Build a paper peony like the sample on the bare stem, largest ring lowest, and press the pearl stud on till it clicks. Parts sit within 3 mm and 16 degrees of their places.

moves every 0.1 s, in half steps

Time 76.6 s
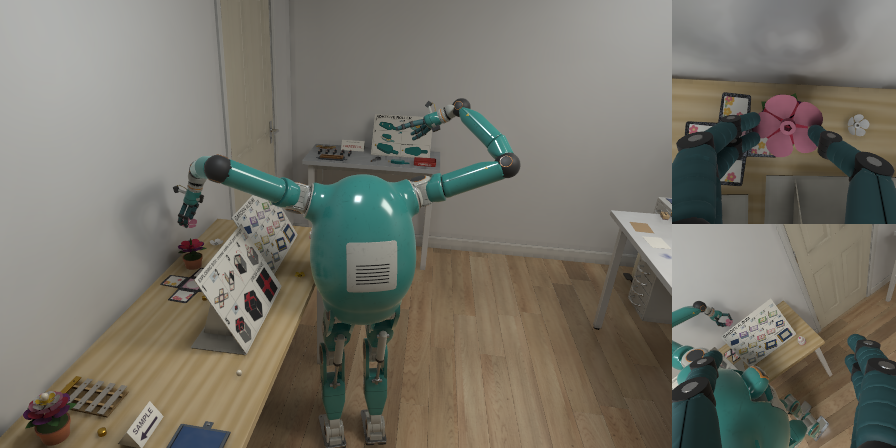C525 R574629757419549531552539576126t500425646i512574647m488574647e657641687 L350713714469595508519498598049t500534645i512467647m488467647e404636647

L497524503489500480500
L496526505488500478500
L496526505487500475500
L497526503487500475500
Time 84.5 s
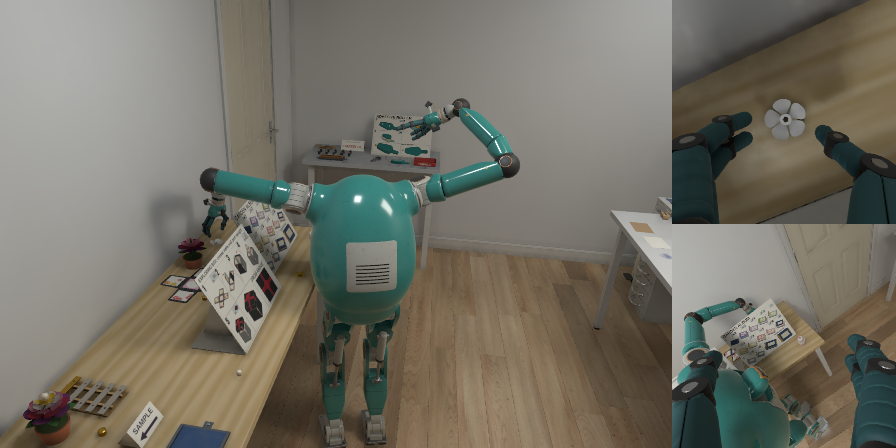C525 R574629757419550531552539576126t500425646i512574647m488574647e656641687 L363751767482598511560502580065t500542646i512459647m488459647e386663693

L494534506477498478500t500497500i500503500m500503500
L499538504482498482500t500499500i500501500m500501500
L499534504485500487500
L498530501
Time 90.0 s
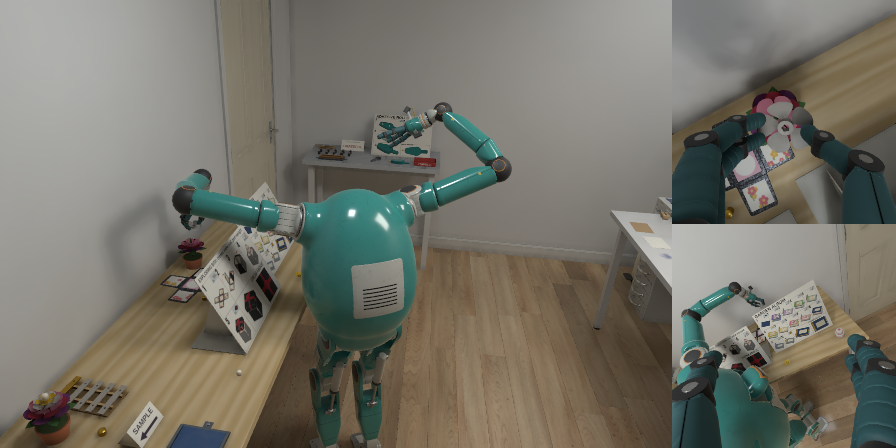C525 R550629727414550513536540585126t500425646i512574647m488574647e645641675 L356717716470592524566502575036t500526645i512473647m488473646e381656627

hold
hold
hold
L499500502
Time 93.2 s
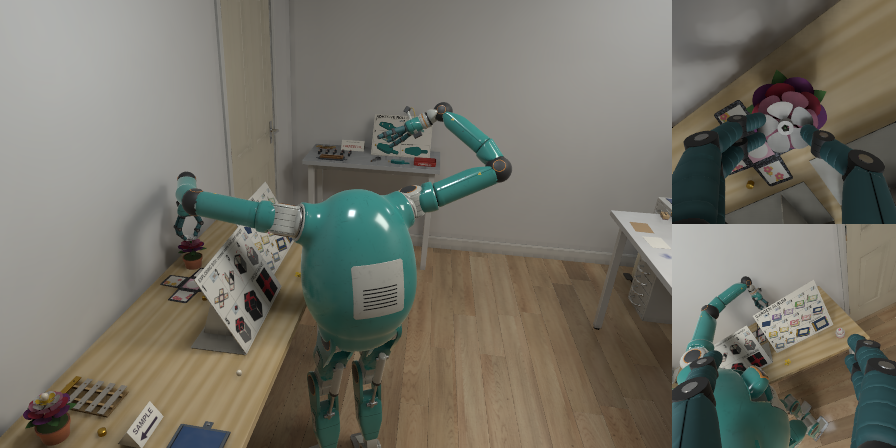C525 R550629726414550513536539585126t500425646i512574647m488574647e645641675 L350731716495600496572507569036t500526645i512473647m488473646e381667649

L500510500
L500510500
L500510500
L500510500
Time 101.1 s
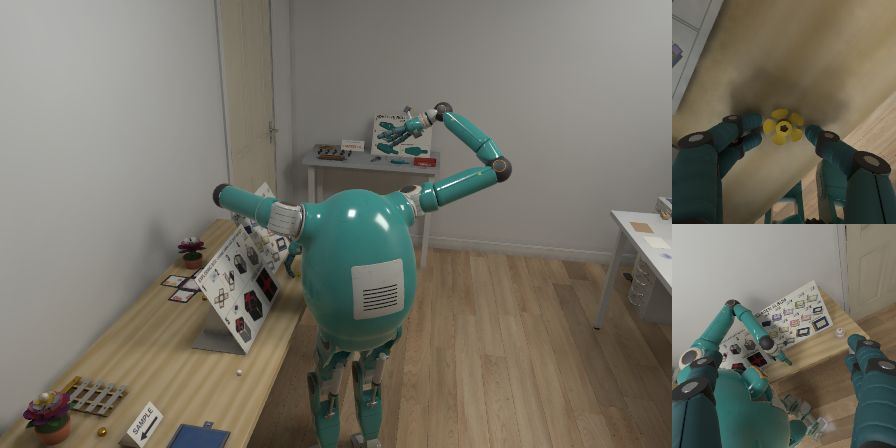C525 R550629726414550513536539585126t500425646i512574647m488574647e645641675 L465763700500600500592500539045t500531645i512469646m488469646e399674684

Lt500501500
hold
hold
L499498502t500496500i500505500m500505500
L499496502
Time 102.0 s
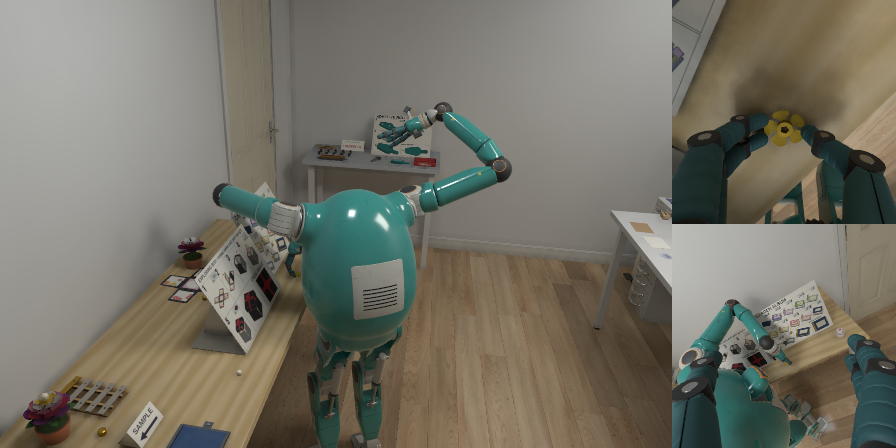C525 R550629726414550513536539585126t500425646i512574647m488574647e645641675 L465763700500600500592500539032t500526645i512477647m488476647e399674684

Lt500496500i500505500m500505500
Lt500496500i500505500m500505500
Lt500496500i500505500m500505500
Lt500496500i500505500m500505500
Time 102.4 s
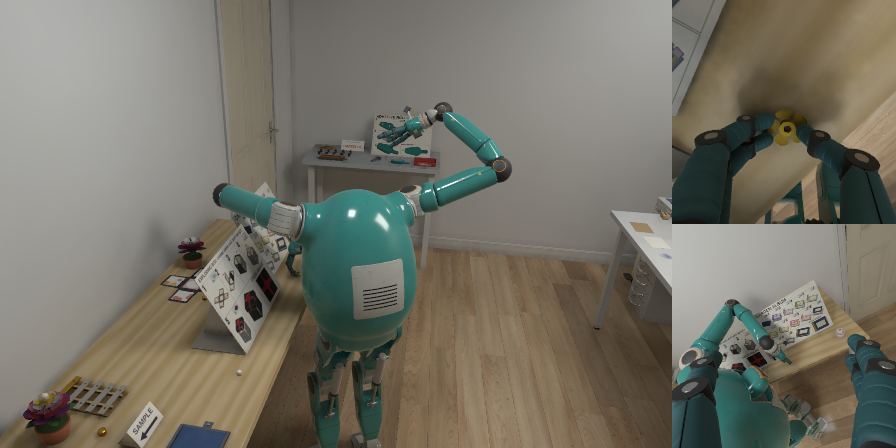C525 R550629726414550513536539585126t500425646i512574647m488574647e645641675 L465763700500600500592500539022t500521645i512483647m488482647e399674684

Lt500496500i500505500m500505500
Lt500501500i500505500m500505500
Lt500499500i500501500m500501500
Lt500496499i500503499m500503499
Lt500494498i500503498m500503498
Lt500494498
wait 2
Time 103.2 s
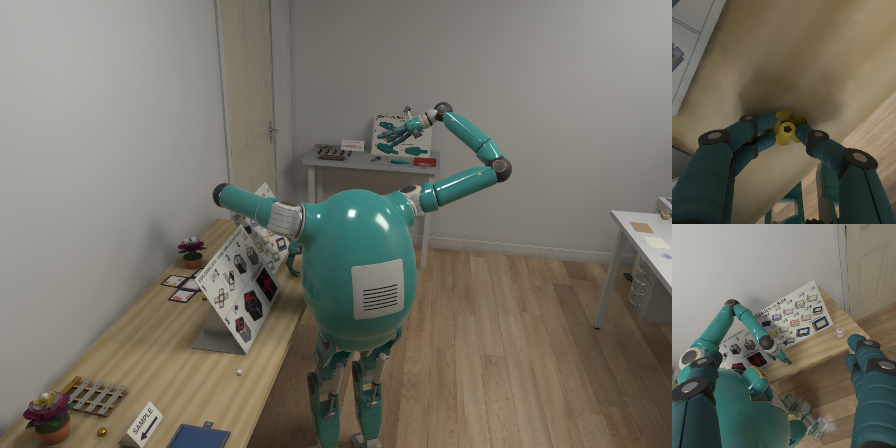C525 R550629726414550513536539585126t500425646i512574647m488574647e645641675 L465763700500600500592500539019t500520645i512484647m488484646e399674684

L499482502
L495462503
L479438513504502501500
L464420522508504500500
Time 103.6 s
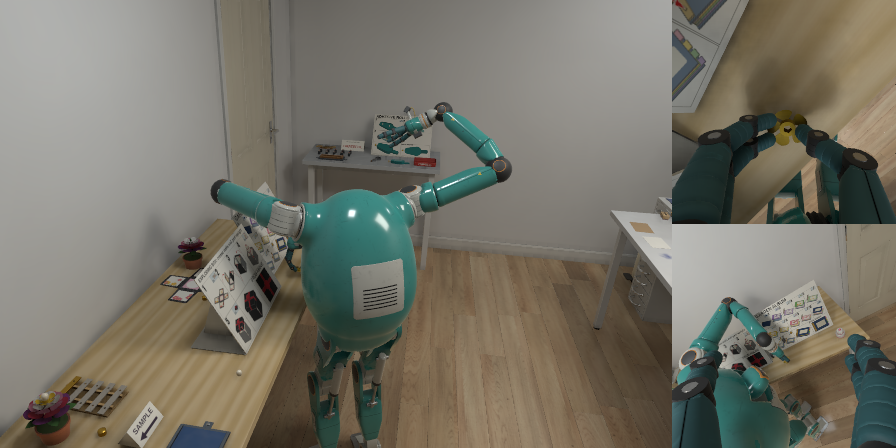C525 R550629726414550513536539585126t500425646i512574647m488574647e645641675 L463755701499600501592500538019t500520645i512484647m488484646e397668681

L452412527510504501500e471428445
L448412528513504504500e472430439
L445412529517504505500e474440434
L442416526519504508500
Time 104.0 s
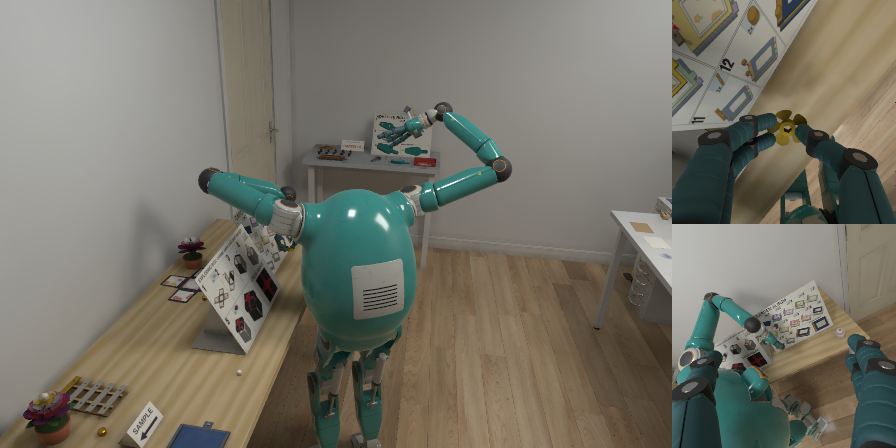C525 R550629726414549513536539585126t500425646i512574647m488574647e645641675 L452735708498599512594498535019t500520645i512484647m488484646e391653668

L439416521519504508500
L438414519514504508500
L437416516510504509500
L435416514508504509500
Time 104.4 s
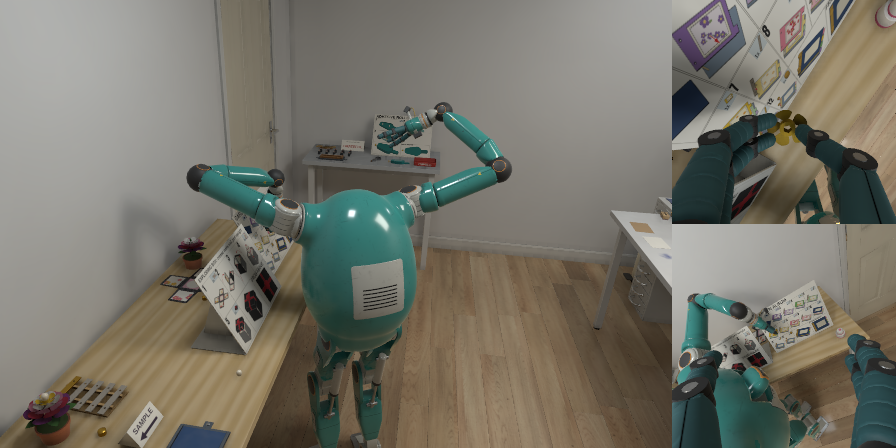C525 R550629726414549513536539585126t500425646i512574647m488574647e645641675 L438716712492597524595500532019t500520645i512484647m488484646e386645651

L433418509503506509500
L427420505500504508500e497478447
L424426504501504511500e499482448
L418434502503504511500
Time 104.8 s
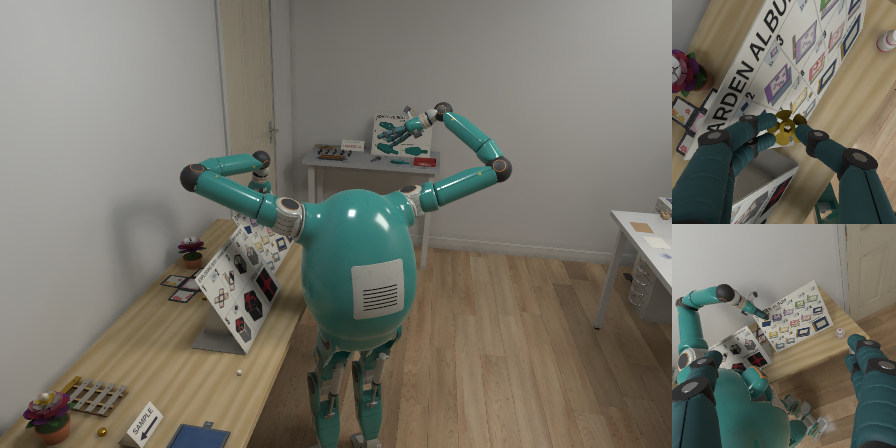C525 R550629726414549513536539585126t500425646i512574647m488574647e645641675 L421698714486596526596506529019t500520645i512484647m488484646e386641638

L410448502502504513500
L401462501500504513500
L397484502498504512500
L396508504495504509500
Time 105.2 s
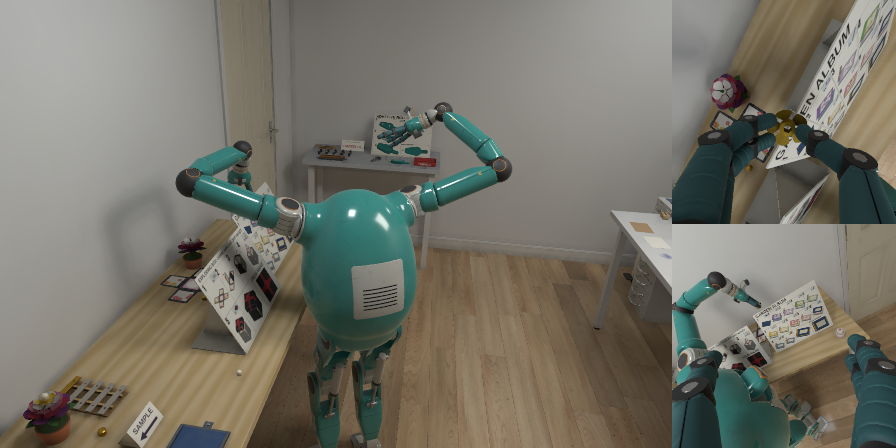C525 R550629726414550513536539585126t500425646i512574647m488574647e645641675 L400689714479594527596514526019t500520645i512484647m488484646e385643629

L400530505491504503500
L402544506485504500500
L406556507481502494500
L412564509480504490500e495512536
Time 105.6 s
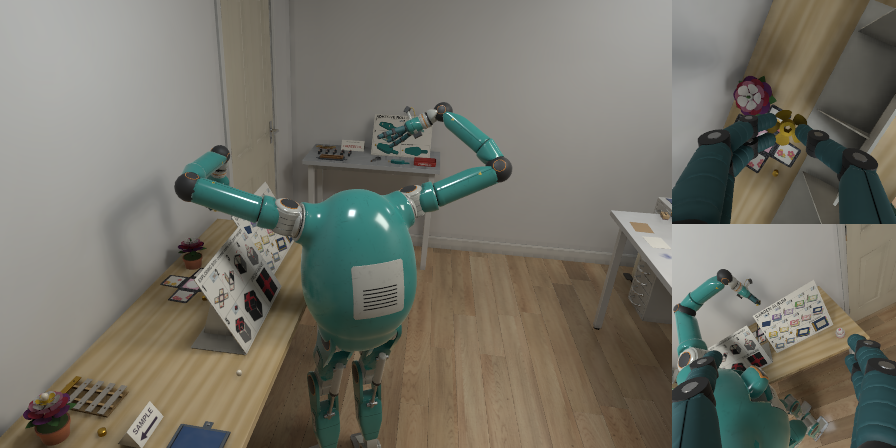C525 R550629726414550513536539585126t500425646i512574647m488574647e645641675 L378698714481597517596516521019t500520645i512484647m488484646e383646630

L416568508481504488500e497512543
L419570507481504488500
L421576505481504488500
L425572505485504489500
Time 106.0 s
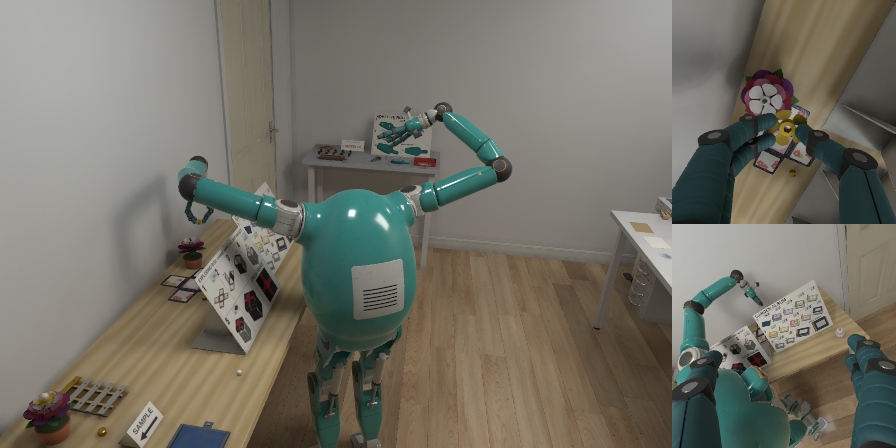C525 R550629726414550513536539585126t500425646i512574647m488574647e645641675 L359714715491600502598508516019t500520645i512484647m488484646e383651642

L439568502490502493500
L458556502497502497500
L477534501500502500500
L492516500
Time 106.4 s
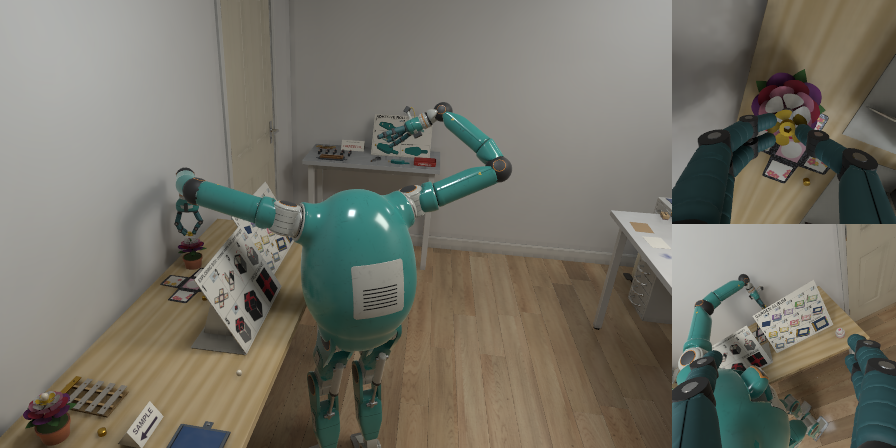C525 R550629726414550513536539585126t500425646i512574647m488574647e645641675 L350727715496600497599505514019t500520645i512484647m488484646e383657650

L498506499
hold
hold
hold
L502500501
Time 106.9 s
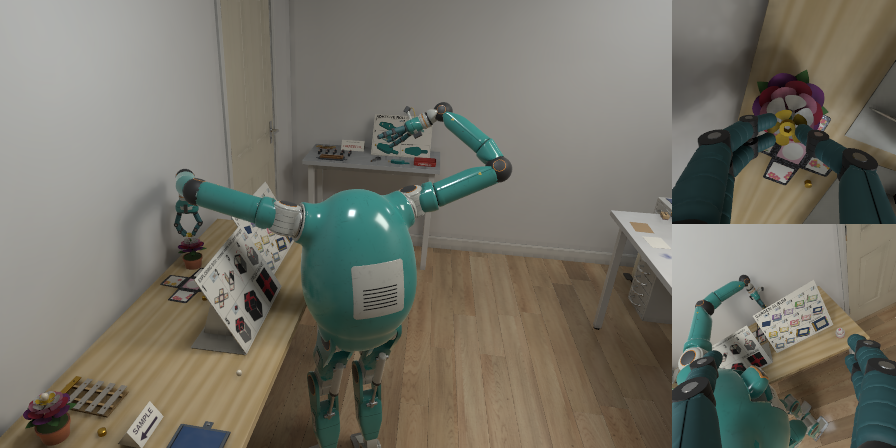C525 R550629726414550513536539585126t500425646i512574647m488574647e645641675 L349727715495600497599505514019t500520645i512484647m488484646e383658650

L501502502
L501506502499498502500
L502506501
L502506501501500502500
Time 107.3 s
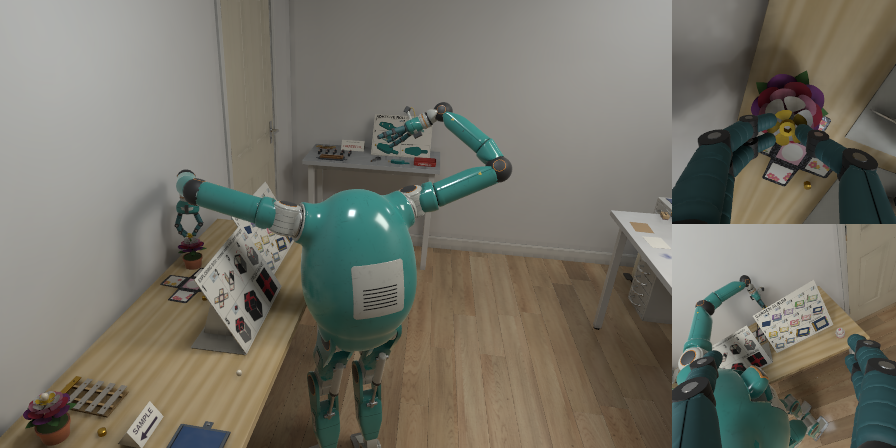C525 R550629726414550513536539585126t500425646i512574647m488574647e645641675 L350728716494600497599506515019t500520645i512484647m488484646e383658650

L500508500
L500510500500500500500
L500512500
L500512500
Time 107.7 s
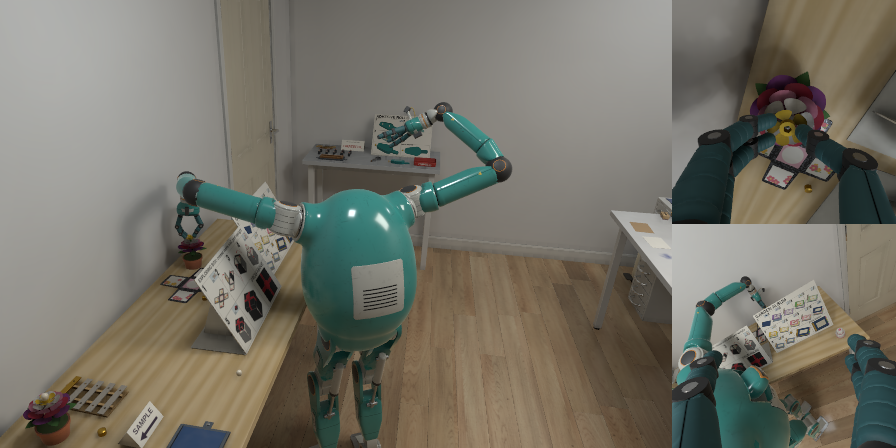C525 R550629726414550513536539585126t500425646i512574647m488574647e645641675 L350730716493600497599507515019t500520645i512484647m488484646e383659650

L502510501
L502510501
L500510500
L500510500
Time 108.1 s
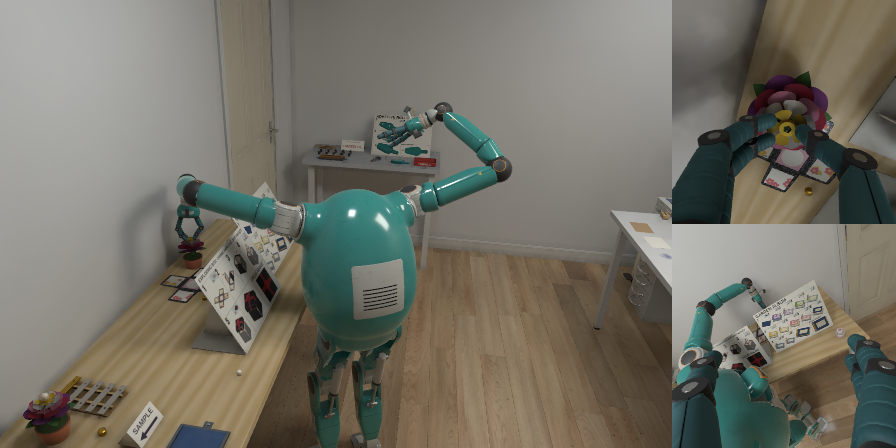C525 R550629726414550513536539585126t500425646i512574647m488574647e645641675 L350733716493600497599507515019t500520645i512484647m488484646e383659650

L500510500
L500500500
hold
hold
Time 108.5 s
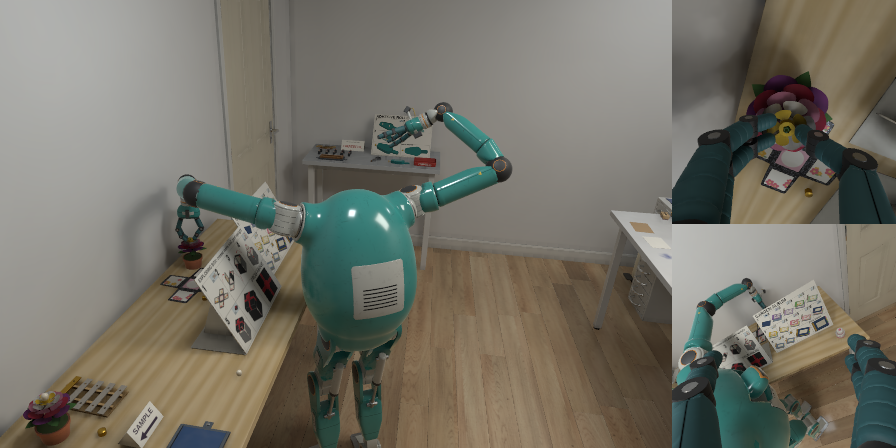C525 R550629726414550513536539585126t500425646i512574647m488574647e645641675 L350733716494600497599507515019t500520645i512484647m488484646e383660650

hold
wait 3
Lt500497499i500502499m500502499
L502500501t500503500i500495500m500496500
Lt500508500i500489500m500490500
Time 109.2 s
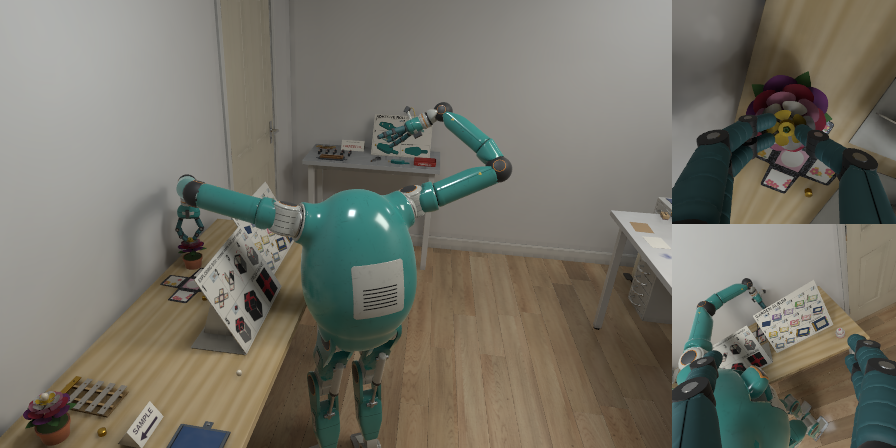C525 R550629726414550513536539585126t500425646i512574647m488574647e645641675 L350733716494600497599507515020t500520645i512483646m488483646e383660650

Lt500509500i500488500m500489500
Lt500510501i500489500m500489500
Lt500505500i500495500m500495500
Lt500501500i500499500
